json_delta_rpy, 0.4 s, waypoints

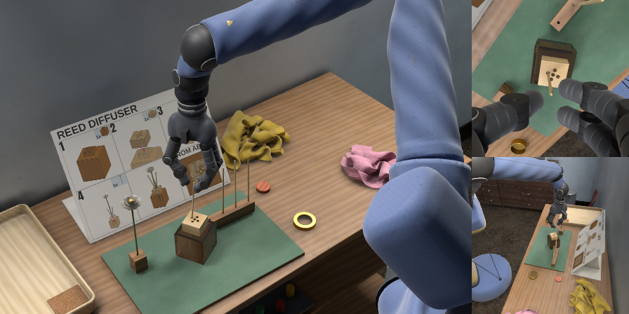R 581 -520 233, -1 14 -99, -100 7 2, 13, tips 0 -18 177, 15 17 178, -15 18 178. Base. Camera 203 582 1263, 19 -75 -64, -97 -24 0

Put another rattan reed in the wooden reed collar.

{"arm": {"position": {"x": -29.5, "y": -51.8, "z": 12.9}, "rotation": {"roll": -5.4, "pitch": 0.8, "yaw": -0.5}, "thumb": {"thumb_x": 0.0, "thumb_y": -0.1, "thumb_z": 0.0}, "index": {"index_x": 0.0, "index_y": 0.1, "index_z": -0.2}, "middle": {"middle_x": 0.0, "middle_y": -0.1, "middle_z": 0.0}}}
